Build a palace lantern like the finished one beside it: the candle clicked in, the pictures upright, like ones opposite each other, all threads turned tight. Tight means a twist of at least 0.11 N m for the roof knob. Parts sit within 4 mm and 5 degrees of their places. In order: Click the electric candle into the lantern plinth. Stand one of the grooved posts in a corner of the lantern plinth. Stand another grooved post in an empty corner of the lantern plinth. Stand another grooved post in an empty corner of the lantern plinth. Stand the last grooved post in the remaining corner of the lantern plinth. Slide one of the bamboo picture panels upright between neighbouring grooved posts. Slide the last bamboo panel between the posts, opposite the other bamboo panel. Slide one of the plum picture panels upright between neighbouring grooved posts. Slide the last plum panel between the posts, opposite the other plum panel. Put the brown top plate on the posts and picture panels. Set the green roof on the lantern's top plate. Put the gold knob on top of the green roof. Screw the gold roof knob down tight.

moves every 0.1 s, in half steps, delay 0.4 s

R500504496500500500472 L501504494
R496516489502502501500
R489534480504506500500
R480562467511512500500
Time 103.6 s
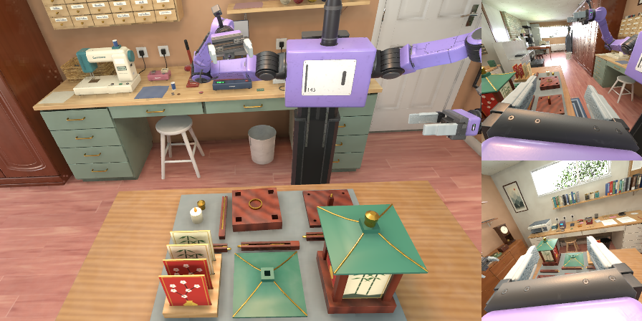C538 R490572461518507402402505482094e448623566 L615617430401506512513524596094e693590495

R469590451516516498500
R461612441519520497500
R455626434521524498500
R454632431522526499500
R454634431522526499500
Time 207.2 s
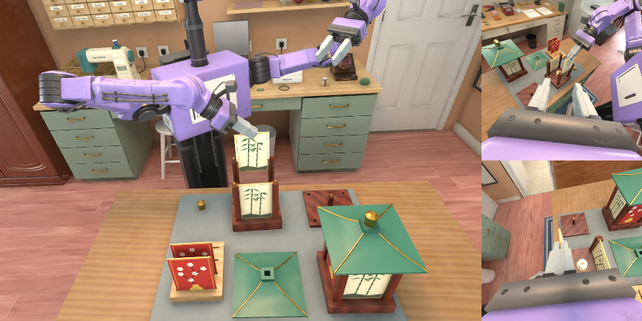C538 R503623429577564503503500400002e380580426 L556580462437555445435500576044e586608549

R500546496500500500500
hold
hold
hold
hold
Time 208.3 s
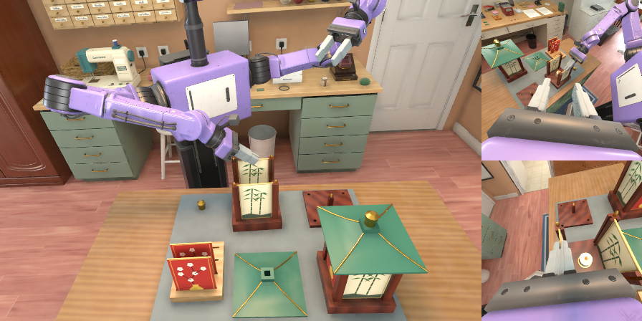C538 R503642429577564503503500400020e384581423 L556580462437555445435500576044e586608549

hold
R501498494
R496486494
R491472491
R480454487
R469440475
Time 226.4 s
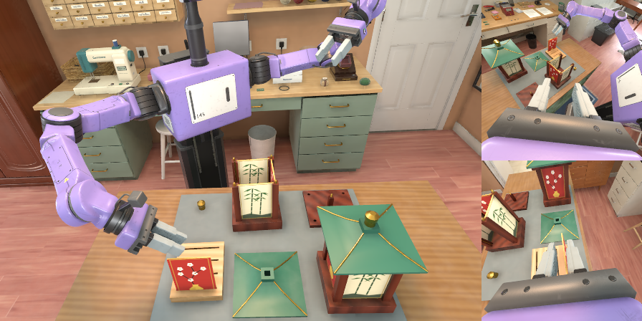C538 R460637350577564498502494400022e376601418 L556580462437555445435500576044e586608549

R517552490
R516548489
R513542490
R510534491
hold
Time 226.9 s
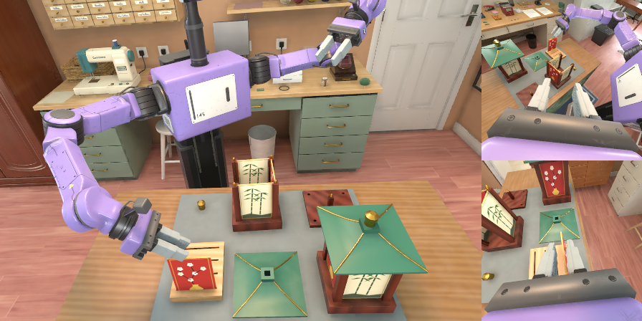C538 R462644350577564498502494400022e377603417 L556580462437555445435500576044e586608549

R503514493
hold
hold
hold
R501504492499502502478
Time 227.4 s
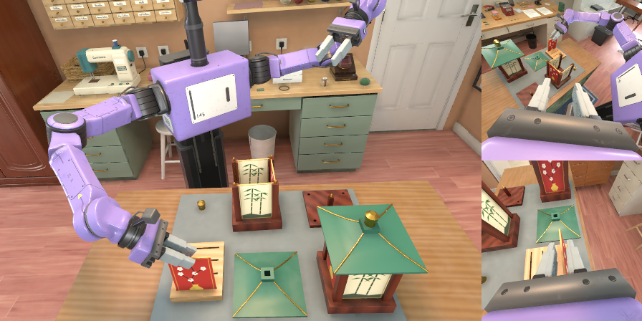C538 R464649350577564498502494400022e378605416 L556580462437555445435500576044e586608549

hold
hold
hold
R499504493502500501500
hold
R499502493
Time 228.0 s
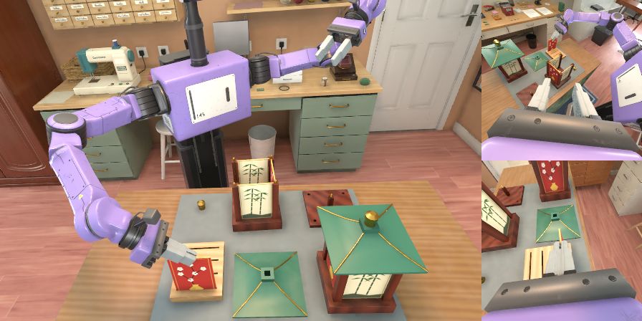C538 R464649350577564497501494400002e378605416 L556580462437555445435500576044e586608549

hold
R501500494
R501492494
R502478495500502500500
R503458497500506500500
R506442505500512500500
R512428516500524500500
R516422527501534498500
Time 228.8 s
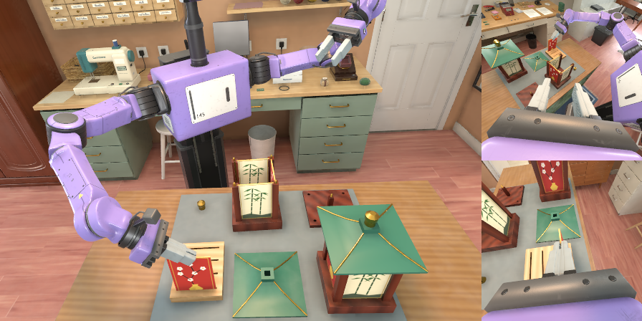C538 R464648350577564497501495400002e378604416 L556580462437555445435500576044e586608549

R520420538503544499500
R523422546503548499500
R527424552502552496500
R528428554502552496500
R529430557502552496500
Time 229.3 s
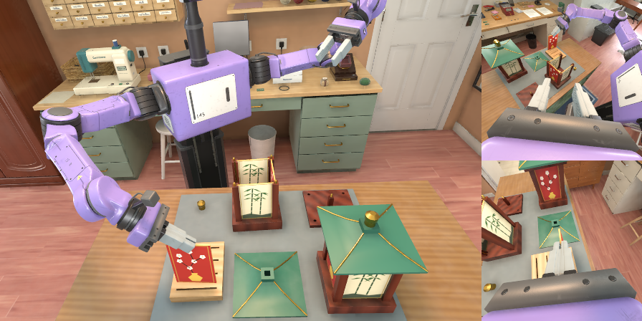C538 R465636353576564488489494401002e372599421 L556580462437555445435500576044e586608549

R528432559503552497500
R528434561503554499500e478460539
R529436563503554499500e487464529
R528440565501556498500e497468521
R530442566502556496500e510460517
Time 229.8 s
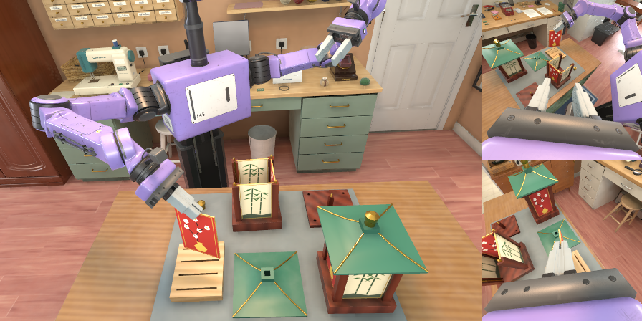C538 R470622364569563464457495410002e366592428 L556580462437555445435500576044e586608549

R528446570502556496500e521454516
R529448572502554496500e533440519
R531454577501554498500e545430522
R532458580501554498500e556428523
R533466583501554498500
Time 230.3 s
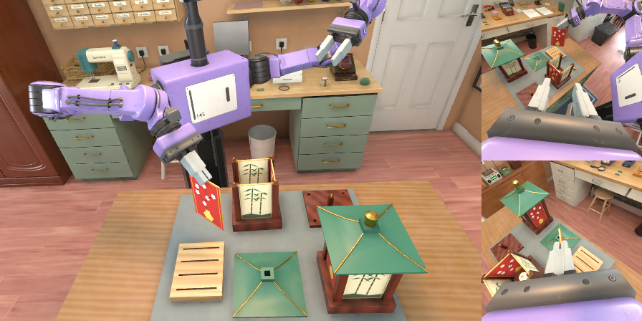C538 R476609378551563442426497432002e370583430 L556580462437555445435500576044e586608549

R532470585503554499500
R533478587503552499500
R532486589503552499500
R530498584501548498500
R527512576501544498500
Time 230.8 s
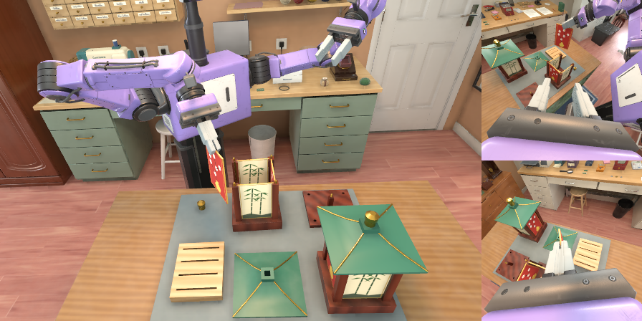C538 R481601394529563428408499462002e384570432 L556580462437555445435500576044e586608549

R521522555501532498500
R514526537501522498500
R508522517
R504516506502506501500
hold
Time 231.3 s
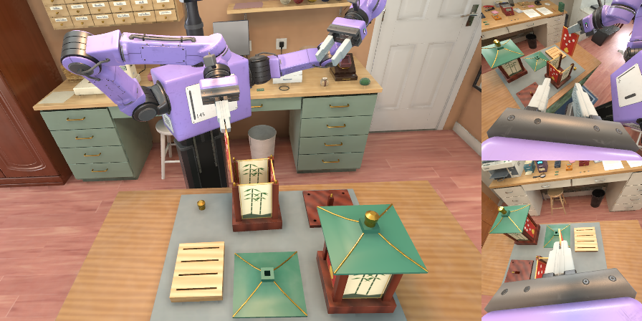C538 R486600408508564423401500490002e402558440 L556580462437555445435500576044e586608549

hold
hold
hold
hold
hold
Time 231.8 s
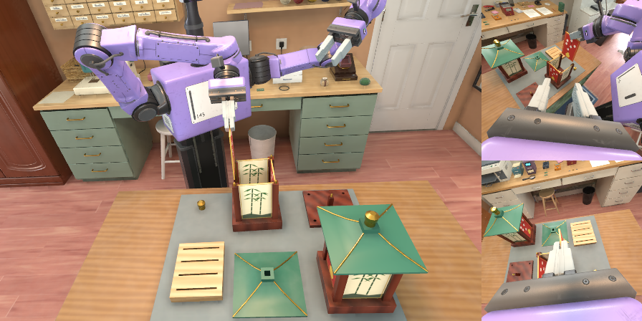C538 R487603412502564423400500497002e406557441 L556580462437555445435500576044e586608549

R503500499
R504500500
hold
hold
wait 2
R502510496
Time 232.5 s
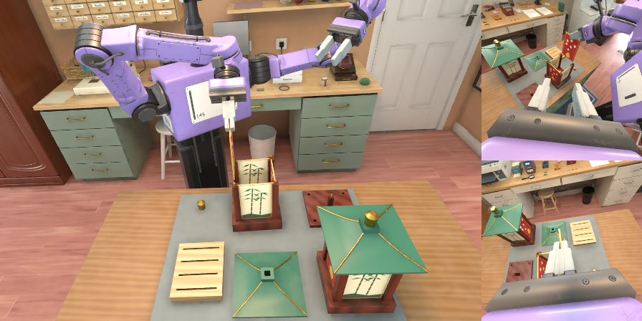C538 R487602412502564423400500497002e406557441 L556580462437555445435500576044e586608549

R502518496
R502524496
R503524497501500498500
R503528497
R503528497
R503524497500500500500
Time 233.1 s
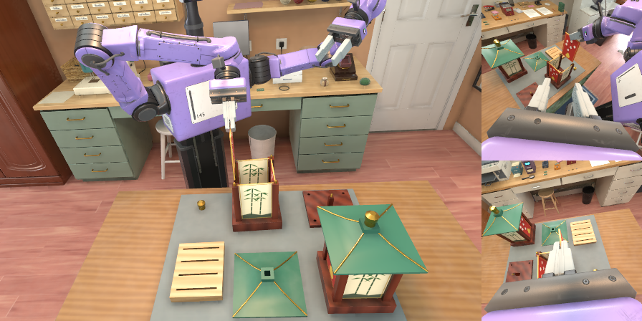C538 R487604412502564423400500497002e406557440 L556580462437555445435500576044e586608549

hold
hold
hold
hold
R501524498
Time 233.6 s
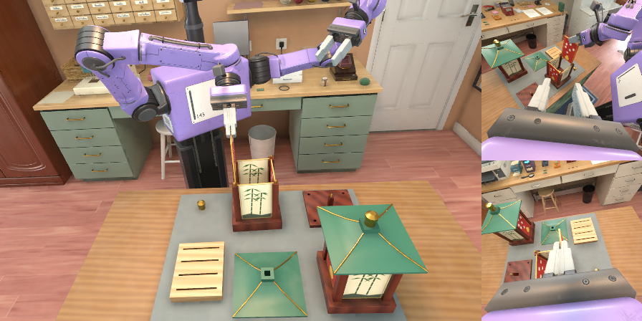C538 R487608412502564423400500497002e407558439 L556580462437555445435500576044e586608549

R501548498
R502586496
R503614497
R503632497
R503636499
R503620499
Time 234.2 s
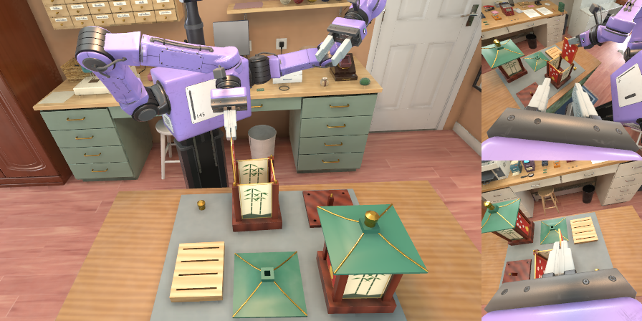C538 R487614412502564423400500497002e408560437 L556580462437555445435500576044e586608549

R502598501
R503570499
R501548498
hold
hold
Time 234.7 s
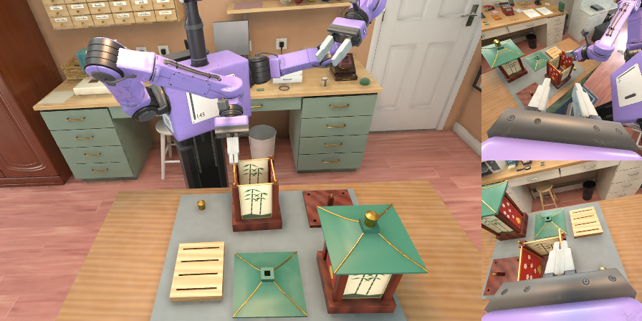C538 R487636412502564423400500497002e416566431 L556580462437555445435500576044e586608549

hold
hold
R503506499500500500527 L503520488500496500500
L506540476500488500500
L506572461502480501500
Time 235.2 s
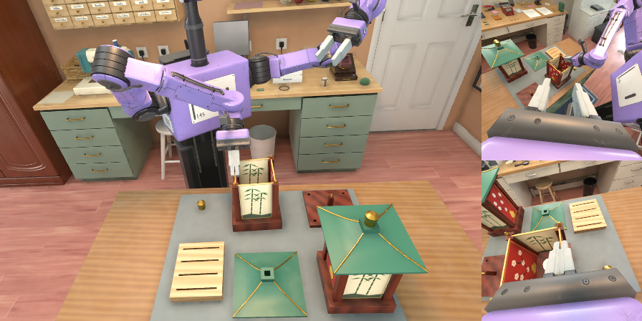C538 R487642412503564423400501497002e418568429 L556580462437555445435500576044e586608549

R503500497 L507596450502472501500
R501490503 L508616442502466501500
R501474507 L508626438500462500500
R501456513502498501500 L509632436501460498500
R497440516502494501500 L509634436501460498500
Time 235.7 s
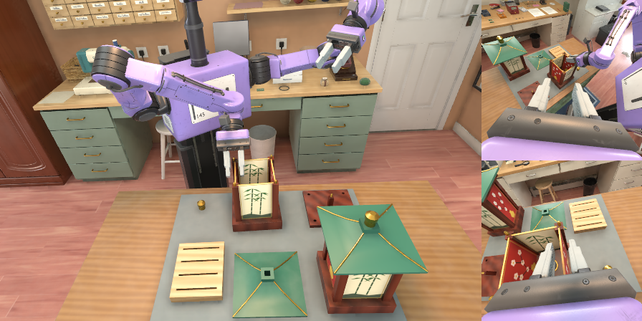C538 R487642412503564423400500497029e418568429 L556588458441555441429500570044e586610552

R491432516502484501500 L509634436503460499500
R484432512502474501500 L509634436502460501500
R475436506502462501500 L509634436500460500500e496522523
R471440502504456502500e361502517 L507634435500460500500
R467442501503450503500 L510634434501462498500
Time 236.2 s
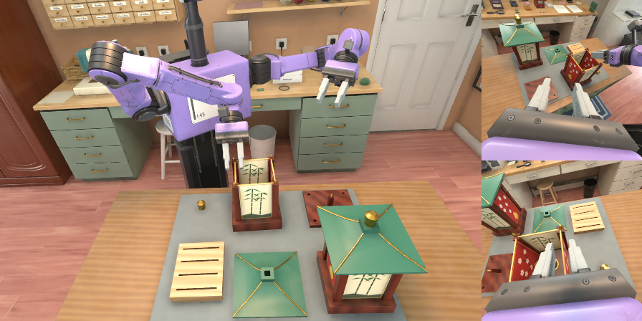C538 R486632415506564423400500493029e414565432 L558615445460556428412500548044e585615559

R467444501503448503500 L510632434501462498500e501524494
R467446501503448503500e353556506 L511634437501460498500e501530483
R469446501504448502500e359576503 L511634437500460500500e501536474
R467444501504448502500e369588505 L511628437500464500500e499538467
R466444502504448502500e379594505 L508618438500468500500
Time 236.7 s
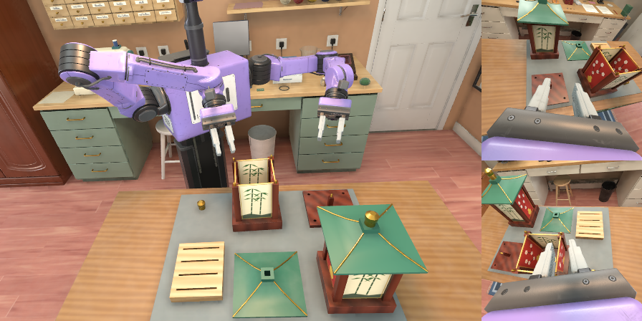C538 R481622416524566428406499467029e391567432 L559637435478557421404500527044e586620556

R464444502501446503500e392596511 L507596444501476498500
R463446503501446503500 L505572454
R463444503501446503500 L507546470
R463444503504448502500 L506526483500496500500
R463444505504448502500
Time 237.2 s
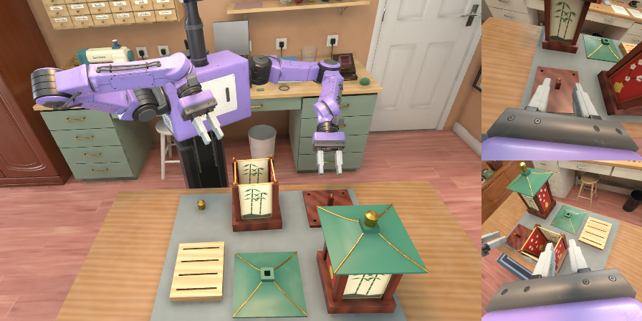C538 R473610417548568444424499434029e369583431 L560662423497557418400500504044e586629546

R463442505504448502500
R463444505503446503500
R461444504503446503500
R461444504503448503500e477532512
R463446505502450501500
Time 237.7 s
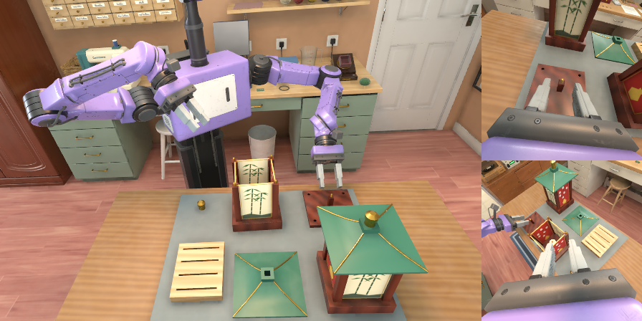C538 R467600418561569462448499415029e358595434 L560666420499557418400500501044e585631542

R468454503502456501500
R474464504502464501500
R484478502
hold
hold
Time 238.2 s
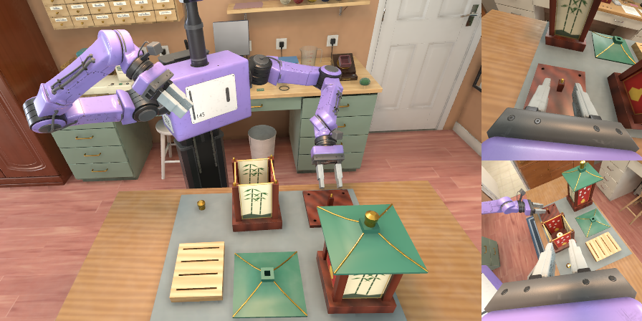C538 R458589419570570486481500402029e355600435 L560666420499557418400500501044e585631542

R502500496500498500500
R502500496
hold
hold
hold
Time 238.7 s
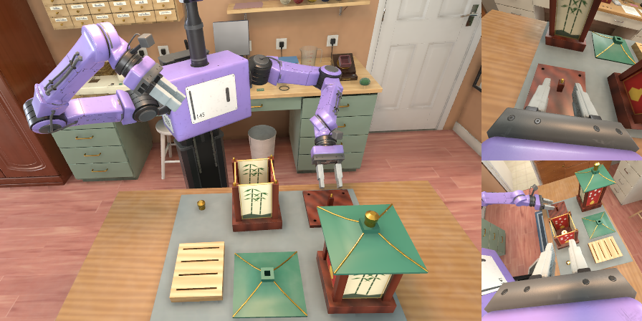C538 R457587420570571492488500401029e355600435 L560666420499557418400500501044e585631542

hold
hold
L502504496
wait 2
L502512490
L502520481
L502532470
L502538461
L501542459
L502540461
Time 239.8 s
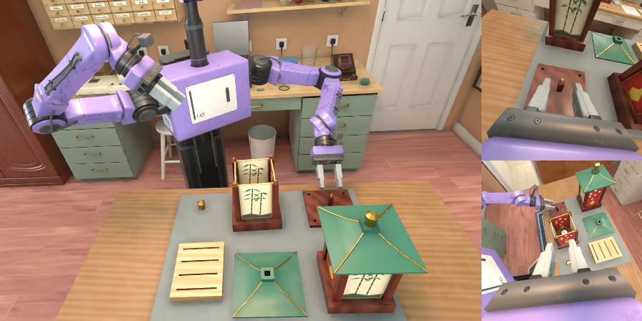C538 R457586420570571492488500401029e355600435 L560667420499557418400500501044e585632542

L501534468
L502526475
L503518484
hold
hold
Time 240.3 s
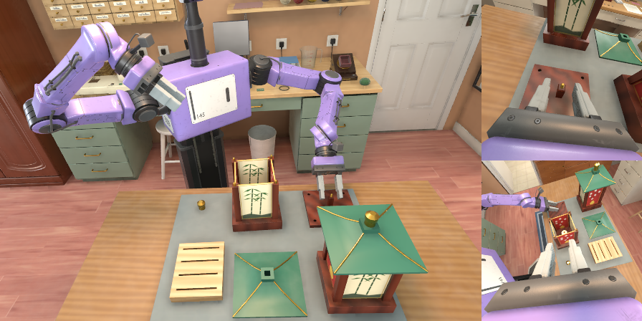C538 R457587420570571492488500401029e355600435 L560674413499557418400500502044e584635535

hold
hold
L502504496500500500460
L502504496500500500460
L502504496500500500474
hold
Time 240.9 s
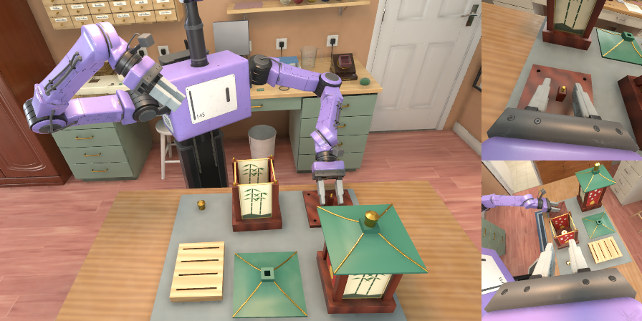C538 R457587420570571492488500401029e355600435 L560675412499557418400500501044e583636534

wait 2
L502502496
hold
L502496495
L502484496
L502462496
L502434496
L497406497
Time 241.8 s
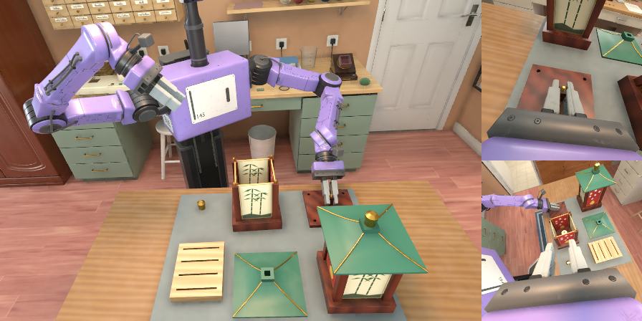C538 R457587420570571492488500401029e355600435 L560675412499557418400500501013e583636534

L491382496500498500500e511454516
L481370498
L470364498
L458364496500498500500
L443368496
